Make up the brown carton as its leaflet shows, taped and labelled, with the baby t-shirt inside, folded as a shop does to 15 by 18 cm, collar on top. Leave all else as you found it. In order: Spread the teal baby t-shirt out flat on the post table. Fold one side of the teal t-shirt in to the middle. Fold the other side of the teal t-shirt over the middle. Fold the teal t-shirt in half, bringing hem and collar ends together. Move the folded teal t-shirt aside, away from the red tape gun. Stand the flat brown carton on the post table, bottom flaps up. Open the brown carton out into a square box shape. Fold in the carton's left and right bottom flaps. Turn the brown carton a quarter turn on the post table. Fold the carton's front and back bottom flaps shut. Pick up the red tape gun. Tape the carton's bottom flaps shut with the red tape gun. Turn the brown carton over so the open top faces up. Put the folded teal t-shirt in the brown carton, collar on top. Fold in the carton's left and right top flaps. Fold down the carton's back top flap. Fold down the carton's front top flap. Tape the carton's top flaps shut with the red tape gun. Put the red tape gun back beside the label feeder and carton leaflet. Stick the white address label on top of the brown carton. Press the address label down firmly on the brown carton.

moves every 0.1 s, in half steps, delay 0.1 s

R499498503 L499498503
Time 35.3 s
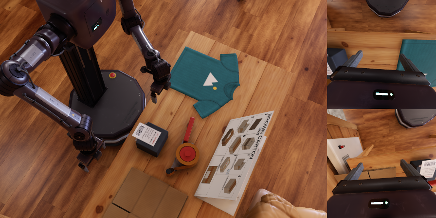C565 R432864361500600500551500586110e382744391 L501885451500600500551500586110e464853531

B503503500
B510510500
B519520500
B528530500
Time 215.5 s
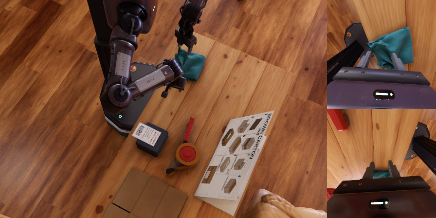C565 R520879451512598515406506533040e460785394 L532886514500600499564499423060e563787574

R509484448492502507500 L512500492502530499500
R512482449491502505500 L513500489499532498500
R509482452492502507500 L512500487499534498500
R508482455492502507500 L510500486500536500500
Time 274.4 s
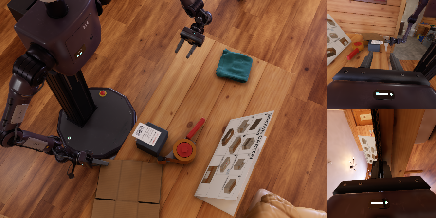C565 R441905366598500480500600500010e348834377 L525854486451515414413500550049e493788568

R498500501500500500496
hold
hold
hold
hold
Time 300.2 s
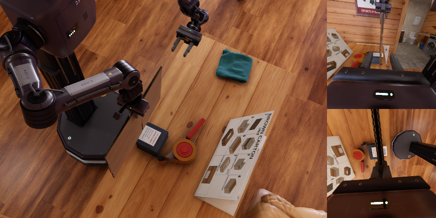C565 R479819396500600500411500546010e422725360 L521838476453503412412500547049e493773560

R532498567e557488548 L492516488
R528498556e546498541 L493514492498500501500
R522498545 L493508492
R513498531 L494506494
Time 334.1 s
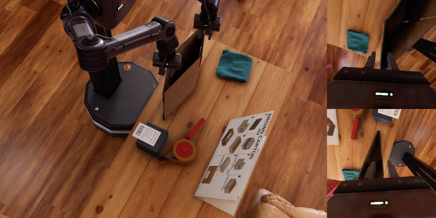C565 R508830445500600500401500514034e448738409 L550830492500600500401500514034e546739563

R496534501 L498534501
R496538501500500500496 L499538503
R496542501 L499542503
R496544501 L499544503499500498496
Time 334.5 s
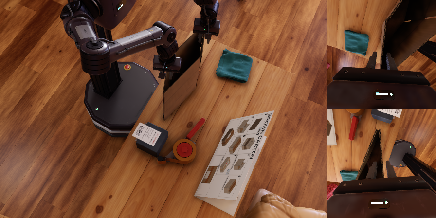C565 R508839445500600500401500514026e450742408 L550838492500600501401500514028e547744562

R496542501 L499542503
R497540503499500498496e515516501 L496540501
R496536501 L496536501
R496530501 L499530503500500500496
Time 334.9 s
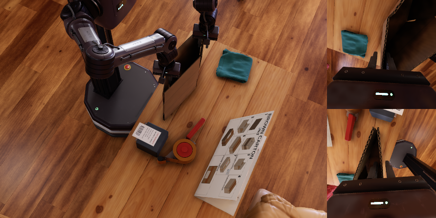C565 R507848445500600500401500514022e452746408 L550848492500600500401500514024e549748560

R496520501 L498522501
R497512503 L498512501
R499506503 L499504503
R499500503500500500497
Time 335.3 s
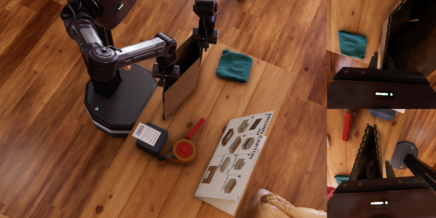C565 R507853445500600500401500514022e453748407 L550852492500600501401500514020e549750559

hold
R498498501
R498498501500500500497
hold
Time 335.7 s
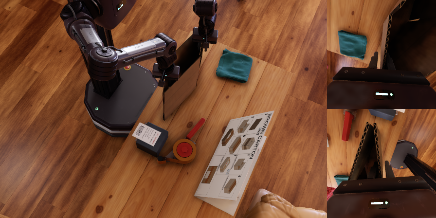C565 R507853445500600500401500514019e453748407 L550852492500600500401500514020e549750559

hold
R498498501500500500497 L499500503500500500496
hold
R499500503500500500496 L496498501498500501495
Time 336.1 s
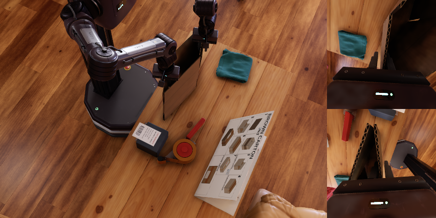C565 R507852445500600500401500514016e453748407 L550853492500600501401500514020e549750559

R499500503 L496498501
hold
L499500503500500500497
R498498501500500500497 L498500501500500500495
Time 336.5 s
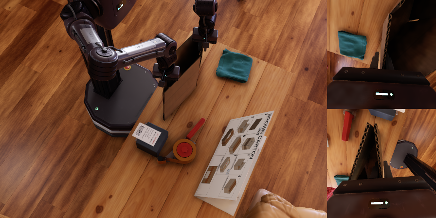C565 R507853445500600500401500514012e453748407 L550852492500600500401500514012e549750560

L498498501
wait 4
R499498503500500500503 L499500503500500500503
R499498503500500500503 L499500503500500500503
R498500501500500500503 L499498503500500500503
R498500501499500498503 L498498501500500500503
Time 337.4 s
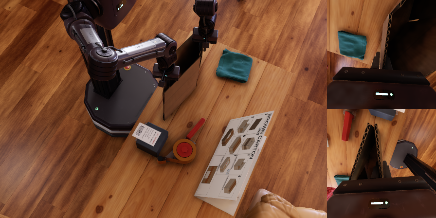C565 R507852445500600500401500514008e453748407 L550853492500600500401500514009e549750560

R498498501499500498503 L498498501500500500497
R499498503500500500497 L498498501500500500497
hold
L499500503500500500497
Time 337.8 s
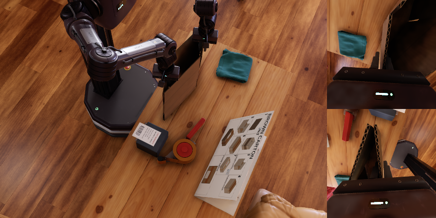C565 R507853445500600500401500514011e453748407 L550852492500600500401500514012e549750560

hold
R496498501498500501497 L497500503499500498497
hold
R498500501500500500500 L498498501
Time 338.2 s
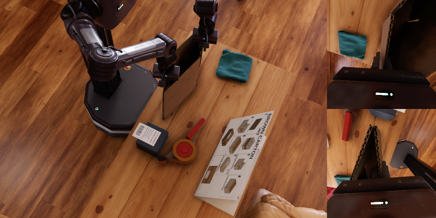C565 R507852445500600500401500514003e453748407 L550853493500600500401500514009e549750560

R498500501
L501498502500498500497
R496498501500500500505
L499498503500500500500
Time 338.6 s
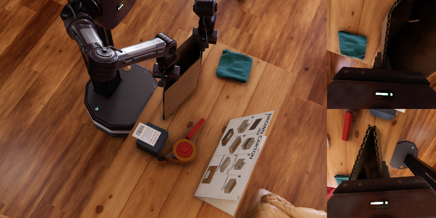C565 R507853445500600500401500514003e453748407 L550853492500600500401500514003e549750560

L499498503500500500505
hold
hold
hold
hold
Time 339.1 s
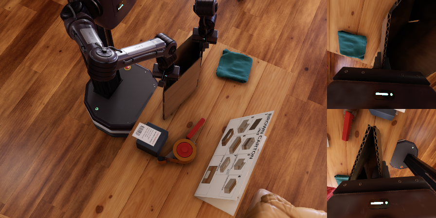C565 R507853445500600500401500514003e453748407 L550853492500600500401500514003e549750559

hold
R498498501498498501500 L499498503500496500500
R497498499498494501500 L499498503500494500500
R499498498500490500500 L497498503500490500500
R499498498500486500500 L496498501502486499500
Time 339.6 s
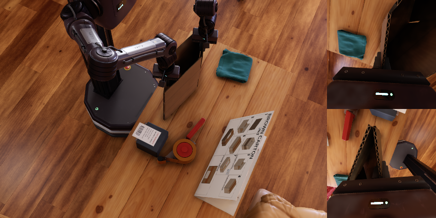C565 R507852445500600500400500510003e453748407 L550853492499600500400499510003e549751560

R501498496500482500500 L498498501499482498500
R501498496498480501500 L496498501499478498500
R499498498500478500500 L496498501500478500500
R501498497500478500500 L496498501500478500500
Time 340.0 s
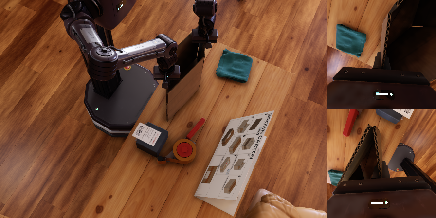C565 R508852444500600500400500495003e453747407 L550852492500600500400500495003e550752560

R501498496500476500500e506490506 L496498501500476500500e499500492
R501498496500476500500 L496498501500474500500
R501498496498474501500 L496498501499474498500
R500500494498472501500 L494498502499472498500
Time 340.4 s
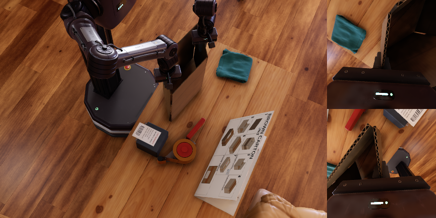C565 R509852443500600500403500477003e454746408 L549852492500600500403500477003e550752560

R502498493500468500500 L494498502502468499500
R502498493500468500500 L494498502502466499500
R502498493498468501500e504504501 L494498502500468500500
R501498491498468501500e504512499 L494498502500468500500
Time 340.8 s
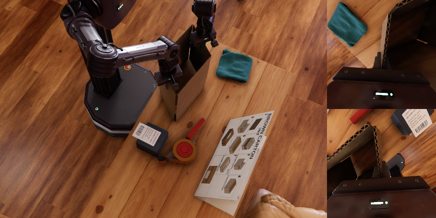C565 R510852441500600500411500454003e454745408 L548852492500600500411500454003e550754560

R502498493500468500500e501508497 L492498503500468500500
R502498493500468500500 L493498505502468499500
R502498493498468501500 L492498503502466499500
R502498493498466501500 L492500503502466499500
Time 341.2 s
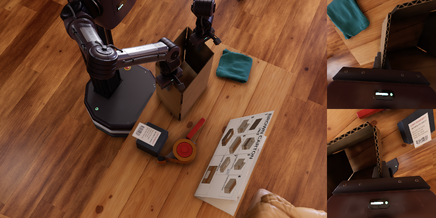C565 R511852439500600500425500434003e453746408 L546852492500600500425500434003e551756561

R502498493498466501500e504506501 L493500505500468500500
R502498493497468499500 L492498503500468500500
R502500493500468500500e501510497 L492498503502468499500e499494490
R502498493500468500500 L491498503502468499500e495482487
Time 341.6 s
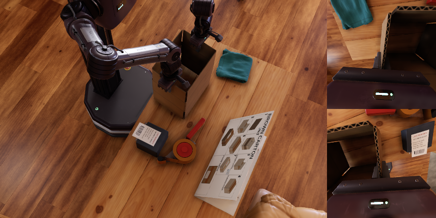C565 R512852438500600500441500419003e453746408 L545852491500600499441499419003e551757561

R500498494498470501500 L492498503502468499500e497488491
R499498496497470499500 L495498504502470499500
R501498496498470501500e504506501 L495498504502470499500
R501498496498470501500e503514497 L493500505500470500500
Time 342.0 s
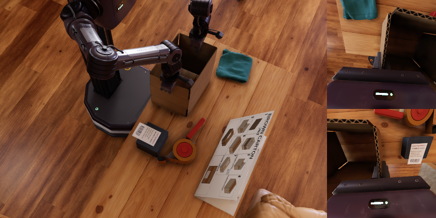C565 R512852436500600501461501408003e453746408 L544852491500600500461500408003e550755560

R499500496498470501500 L495500504500470500500
R499500496499470498500 L495498504502470499500
R499498498499472498500 L496498506502472499500
R499498498498476501500 L494498506502476499500e498490494
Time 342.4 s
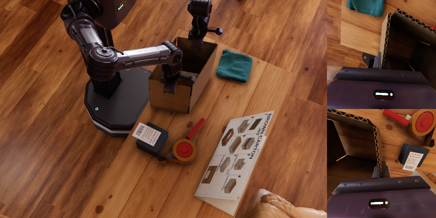C565 R513852436500600501485501401003e453748407 L543852491500600499485499401003e551757561

R499498498498478501500 L496500506503478501500e496482489
R497498499498480501500 L499500504502478499500
R497498499497480499500e501510497 L500500506502480499500
R496498501497482499500e500520494 L500498506502482499500
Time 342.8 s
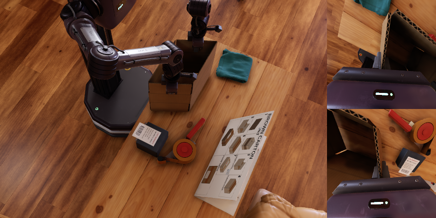C565 R513852436500600501501501400003e453747408 L542852491500600499501499400003e550755560

R496498499498484501500 L498498507503482501500
R497498499498486501500 L498498507501484502500
R497500499497490499500 L500500506500488500500
R496500499497494499500 L500500506502492499500
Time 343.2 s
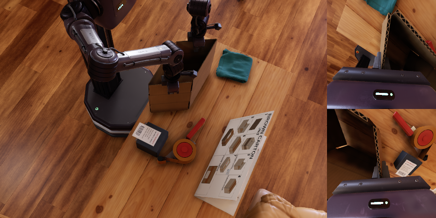C565 R514852436500600500512500401003e453749407 L542852492500600499512499401003e551756560

R496498499
L500498506
R497498499500500500500
hold
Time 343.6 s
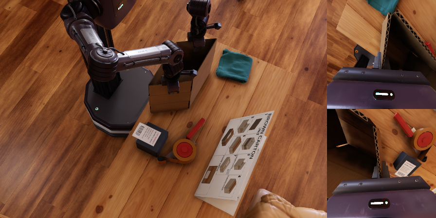C565 R514852436500600501513501401003e453749407 L542852492500600499514499401003e551756560

hold
R496500499497504499500 L500500506501504502500
R496500499497508499500 L499500504501508502500
R495498498497514499500 L499498504503514501500
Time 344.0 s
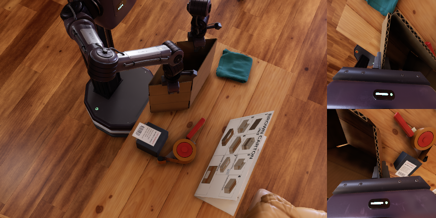C565 R513852436500600501511501401003e453749407 L542852492500600499511499401003e551756561

R495498498497520499500 L499498503503518501500
R496498499498524501500 L499500503502522499500
R497498499498526501500 L498500501500526500500
R498498501500526500500 L500498500500526500500
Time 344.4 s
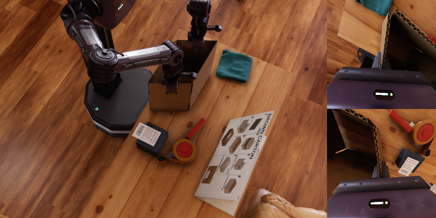C565 R513852435500600500495500400003e453750407 L542852491500600500495500400003e550755560

R499498503500524500500 L500498500502524499500e496488489
R497498503499524498500 L498498501500524500500
R496498501499524498500 L497498499500524500500
R498498501500524500500 L496498499500524500500
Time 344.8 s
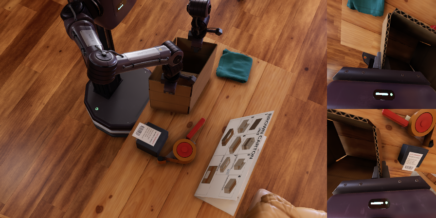C565 R513852435500600500478500402003e452751406 L543852491500600500479500402003e550753559

R501498502500526500500 L497498499500526500500
R499498503500526500500 L497498499498524501500
R499498503500522500500 L497498499498522501500
R499498503500516500500 L496498499498516501500
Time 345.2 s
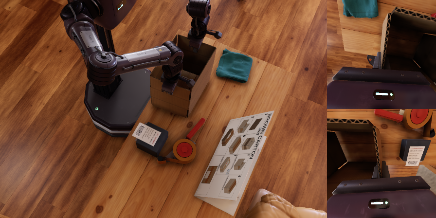C565 R513852435500600500458499409003e452752406 L543852491500600500459500409003e549752558

R499498503500510500500 L496498499500510500500
hold
R499498504501502497500 L498498501498502501500
hold
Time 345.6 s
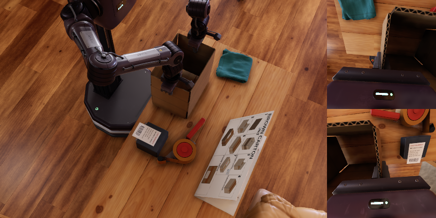C565 R513853435500600499454499411003e452753405 L542852490500600500454501411003e549752557

hold
R499498504500498500510 L498498501500498500510
R499498504500498500505 L498498501500498500505
R499498504502500499506 L498498501498500501507
